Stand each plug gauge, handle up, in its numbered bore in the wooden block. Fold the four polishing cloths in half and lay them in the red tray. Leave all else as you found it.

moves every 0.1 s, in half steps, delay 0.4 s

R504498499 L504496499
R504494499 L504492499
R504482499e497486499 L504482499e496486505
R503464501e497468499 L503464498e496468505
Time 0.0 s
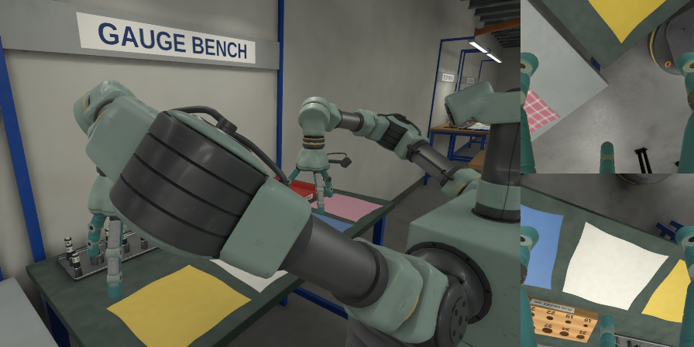C515 R536576457500600500422500438142t500418647i571541647m429541647e601532480 L445568364500600500578500562142t500582647i571459647m429459647e486518307

R502446499e496450498 L502446499e497450507
R502432499e497440495 L503432498e501438509
R503432498e497440495 L504430499e499438510
R504434499e498440497 L504432499e498440508
R504440499e497444499 L503438501e497442507
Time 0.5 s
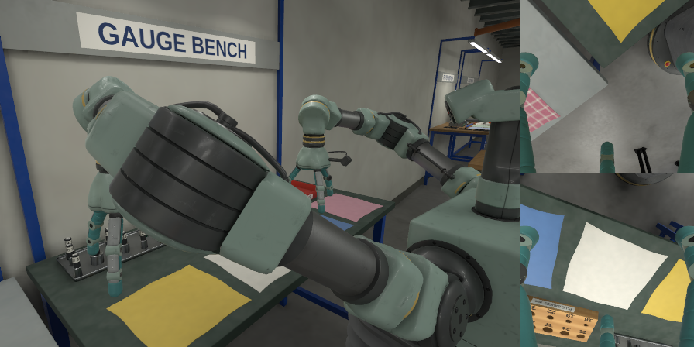C515 R536575457500600500422500438142t500418647i571541647m429541647e601530480 L445567364500600500578500562142t500582647i571459647m429459647e486516307

R503442501e497446499 L503442501e497444507
R503444501e497448499 L503444501e496446505
R504444499e497446499 L504442499e496446505
R503446498e496448501 L504444499e496446505
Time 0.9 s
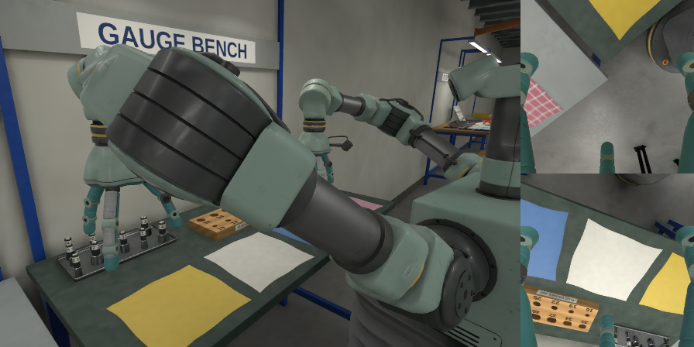C515 R536565457500600500422500438142t500418647i571541647m429541647e601520479 L445557364500600500578500562142t500582647i571459647m429459647e487506307

R503454498e495452503 L503452498e494452502
R504468499e495468503 L503468498e492466503
hold
R503494501
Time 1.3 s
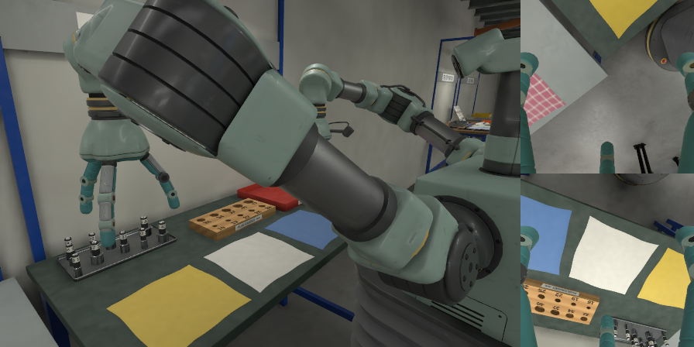C515 R536555457500600500422500438142t500418647i571541647m429541647e601511479 L445547364500600500578500562142t500582647i571459647m429459647e487497307

hold
hold
hold
L504494499
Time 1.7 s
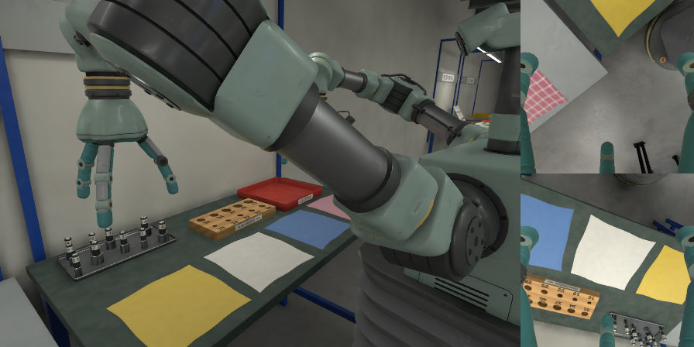C515 R536549456500600500422500438142t500418647i571541647m429541647e601505480 L445541364500600500578500562142t500582647i571459647m429459647e486491307

B500501498
B500502492
B500505484
B500507475
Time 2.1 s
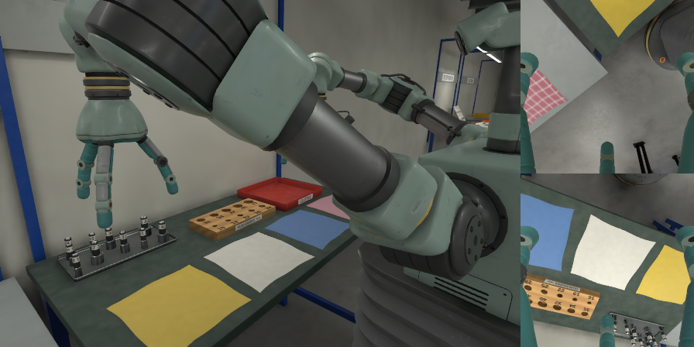C515 R535549457500600500422500438142t500418647i571541647m429541647e600505480 L445541364500600500578500562142t500582647i571459647m429459647e486491307

B501510467
B501512460
B501515453
B501516446
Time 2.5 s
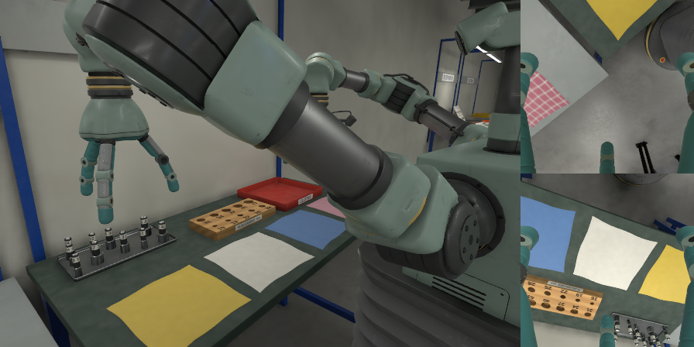C515 R537549457500600500420500440142t500418647i571541647m429541647e602505479 L444541366500600500580500561142t500582647i571459647m429459647e484491309

B502518440
B502520434
B502522428
B502523423
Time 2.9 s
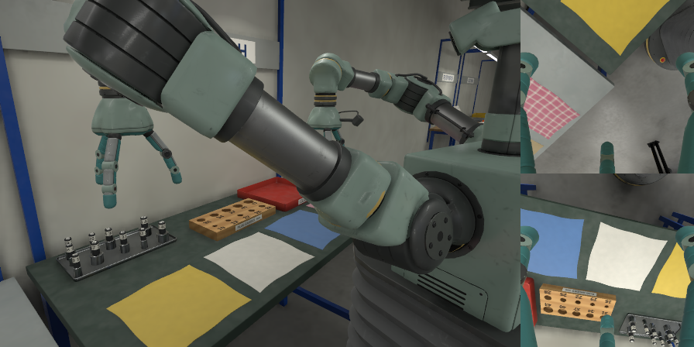C515 R544549462500600500413500450142t500418647i571541647m429541647e610505476 L441541383500600500587500550142t500582647i571459647m429459647e475491319

B502524420
B503525416
B503526413
B503526411
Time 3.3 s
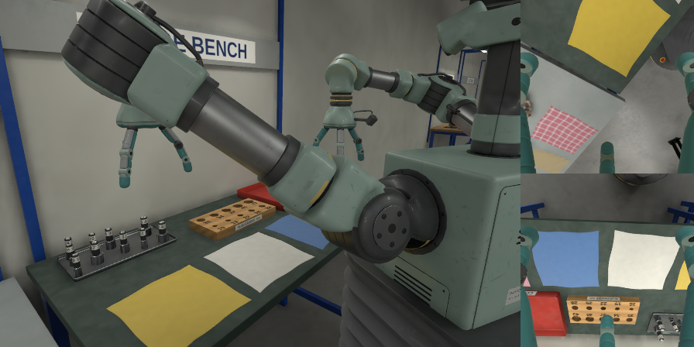C515 R557549467500600500405500468142t500418647i571541647m429541647e624505468 L440541409500600500594500533142t500582647i571459647m429459647e462491339

B503527411
B503527410
B503527410
B503526411
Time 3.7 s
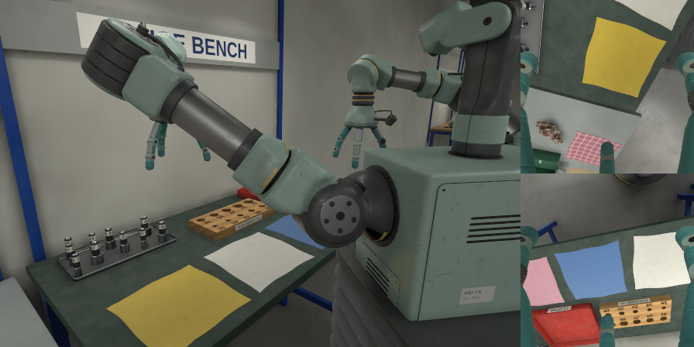C515 R573549469500600500400500491142t500418647i571541647m429541647e639505455 L446541441500600500600500509142t500582647i571459647m429459647e451491367

B503526413
B502525416
B502524419
B502523423
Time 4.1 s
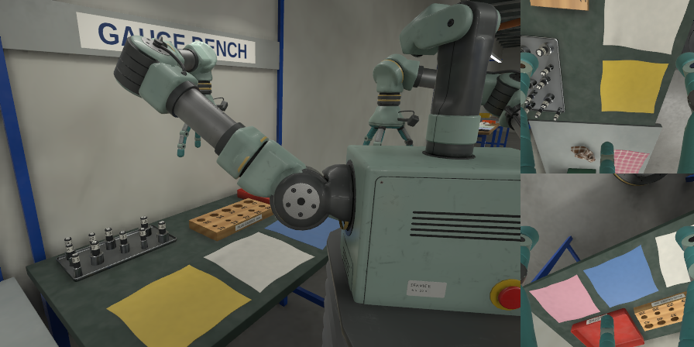C515 R591549468500600500401500516142t500418647i571541647m429541647e651505438 L461541472500600500599500484142t500582647i571459647m429459647e447491399

B503522427
B502520433
B502519438
B501517445
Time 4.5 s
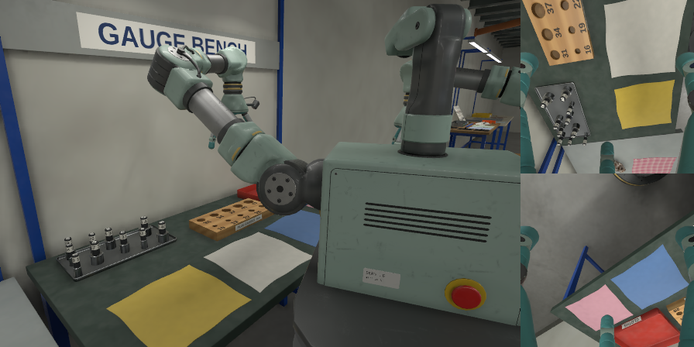C515 R606549462500600500408500539142t500418647i571541647m429541647e658505419 L481541497500600500592500462142t500582647i571459647m429459647e451491429

B501515451
B501512459
B501510466
B500508474
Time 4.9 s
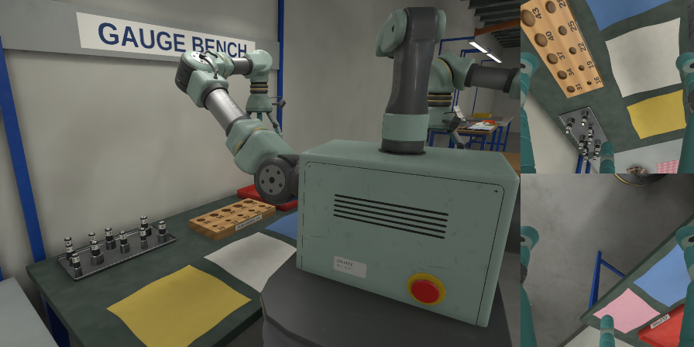C515 R618549456500600500417500555142t500418647i571541647m429541647e660505403 L501541513500600500584500445142t500582647i571459647m429459647e459491453

B500505482
B500503490
hold
hold
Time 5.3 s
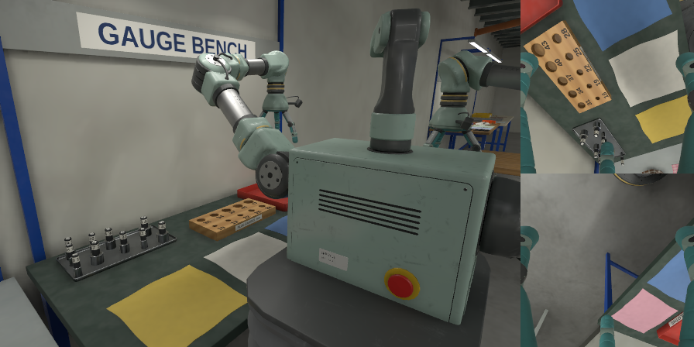C515 R623549451500600500423500564142t500418647i571541647m429541647e660505393 L514541520500600500577500436142t500582647i571459647m429459647e466491467

hold
B500504500
B500514500
B500526500
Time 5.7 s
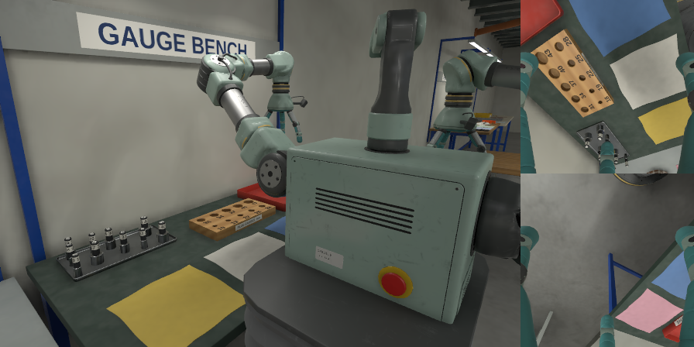C515 R625549449500600500425500566142t500418647i571541647m429541647e659505390 L517541522500600500575500434142t500582647i571459647m429459647e469491471

B500531500
B500527500
B500515500
hold
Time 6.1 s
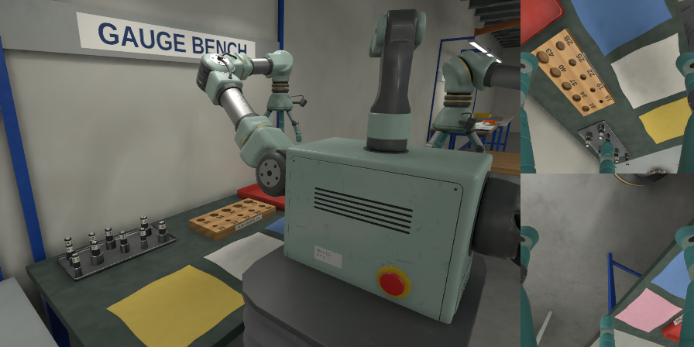C515 R624549450499600500425499566142t500418647i571541647m429541647e658505391 L516540523499600500575501434142t500582647i571459647m429459647e467491472

hold
hold
hold
hold
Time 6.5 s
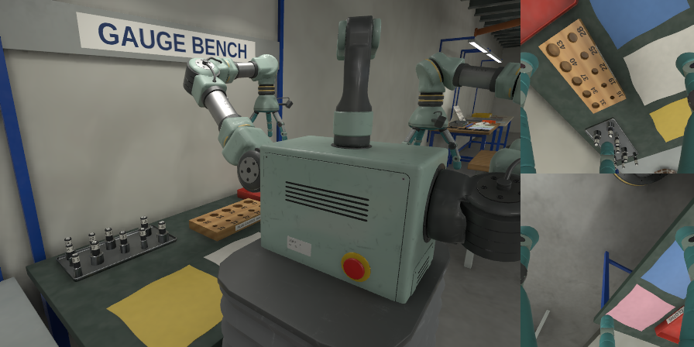C515 R613549460501600499425501566142t500418647i571541647m429541647e650505398 L505543532501600499575499434142t500582647i571459647m429459647e459491479

hold
hold
hold
hold
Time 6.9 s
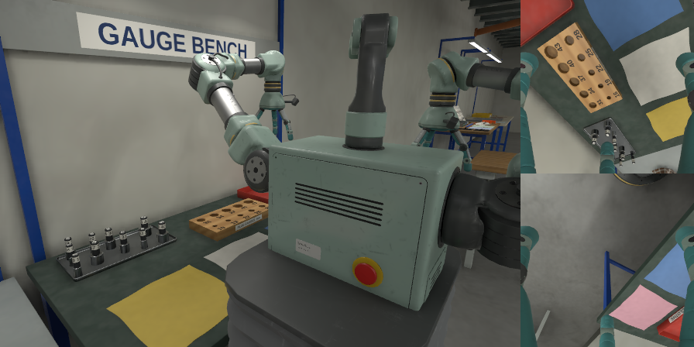C515 R618549456499600500425499566142t500418647i571541647m429541647e651505397 L510540528499600501575501434142t500582647i571459647m429459647e460490479

hold
hold
hold
R497498499 L491504497t500496500i496502500m504502500
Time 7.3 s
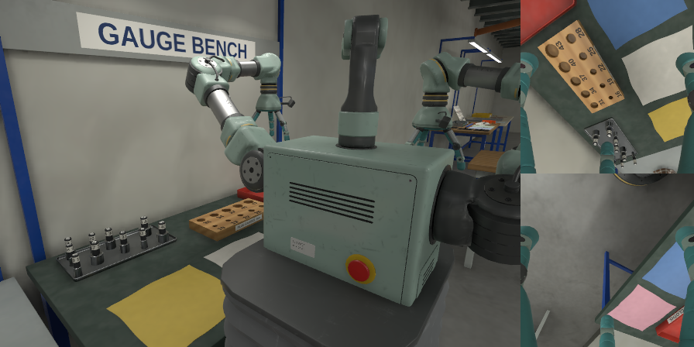C515 R615549458500600499425500566142t500418647i571541647m429541647e650505398 L507541530500600500575500434142t500582647i571459647m429459647e459491479

L483510492t500488500i489506500m510506500
L471520485t500488500i490506500m510506500
L454534480t500490500i491506500m509505500
L430550474t500494500i491506500m509505500
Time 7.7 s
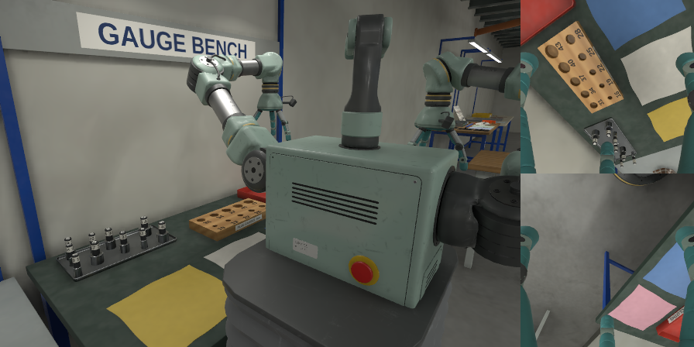C515 R616549457500600500425500566142t500418647i571541647m429541647e650505398 L508541530500600500575500434142t500582647i571459647m429459647e460491479

L413566469t500495500i490506500m510506500e415584487
L399578466t500495500i490505500m509506500e406600481
L393584465t500494500i490505500m510506500e411590467
L395584464t500493500i490505500m510505500e422564451
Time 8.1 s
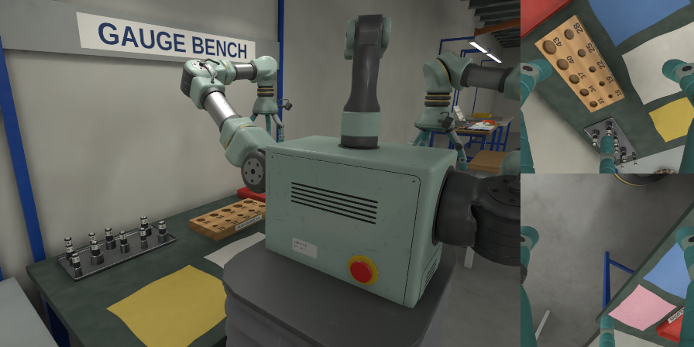C515 R616549457500600500425500566142t500418647i571541647m429541647e650505397 L503545528500600500575500434120t500568647i559466647m441466647e455494478

L396584463499502503500t500492500i491505500m509505500e430550441
L398582462t500491500i496502500m504502500e437542436
L399580463t500491500i497502500m503502500
L407572468500502500500t500491500
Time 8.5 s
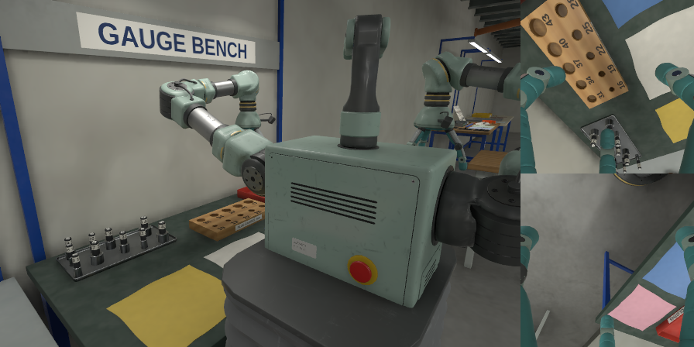C515 R616549457500600500425500566142t500418647i571541647m429541647e650505398 L487558524501600500575500434097t500561647i547473647m453473647e440508474

L422562472t500498500i492505499m508505499
L442544478t500498500i499501500m501501500
L463530484t500498500
L479514490i503498500
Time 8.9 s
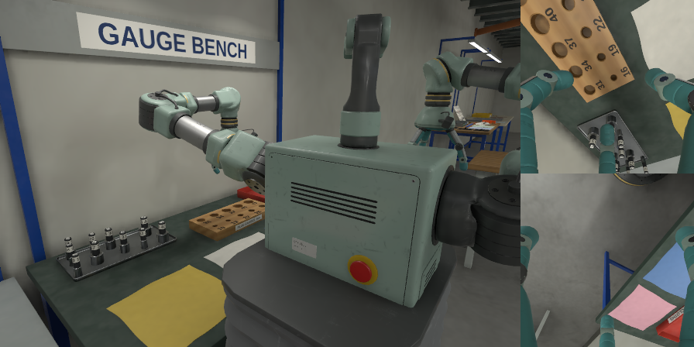C515 R616549457500600500425500566142t500418647i571541647m429541647e651505397 L471571518500600500575500434080t500550647i540476647m459476647e429515463

hold
hold
hold
hold
